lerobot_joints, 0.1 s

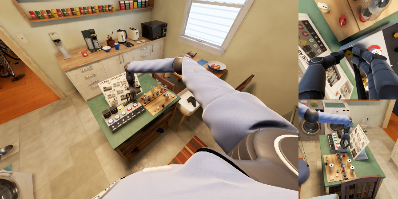R joints 79 19 -101 71 -73 -5 -32, 888 -69 928, 0 0 -100, -99 11 0, 18, tips 0 -21 176, 15 20 178, -15 19 177. Torso joints 921. Base. Head -17 49. Camera 150 -12 1737, 62 -20 -76, -29 -96 1
{"j1.pos": 79.3, "j2.pos": 19.1, "j3.pos": -100.7, "j4.pos": 70.5, "j5.pos": -72.5, "j6.pos": -5.4, "j7.pos": -31.9, "grip.pos": 12, "thumb_x.pos": 0.0, "thumb_y.pos": -21.3, "thumb_z.pos": 176.0, "index_x.pos": 15.2, "index_y.pos": 20.1, "index_z.pos": 177.6, "middle_x.pos": -15.2, "middle_y.pos": 19.3, "middle_z.pos": 177.4, "t1.pos": 921.1, "forward.pos": 0.0, "left.pos": 0.0, "turn_left.pos": 0.0, "pan.pos": -16.9, "tilt.pos": 48.5}

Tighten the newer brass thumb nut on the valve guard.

{"j1.pos": 81.8, "j2.pos": 18.7, "j3.pos": -105.3, "j4.pos": 71.4, "j5.pos": -69.9, "j6.pos": -2.4, "j7.pos": -51.6, "grip.pos": 19, "thumb_x.pos": 0.0, "thumb_y.pos": -25.9, "thumb_z.pos": 176.3, "index_x.pos": 15.2, "index_y.pos": 24.6, "index_z.pos": 177.9, "middle_x.pos": -15.2, "middle_y.pos": 24.3, "middle_z.pos": 177.8, "t1.pos": 920.3, "forward.pos": 0.1, "left.pos": 0.1, "turn_left.pos": 0.0, "pan.pos": -16.9, "tilt.pos": 48.5}
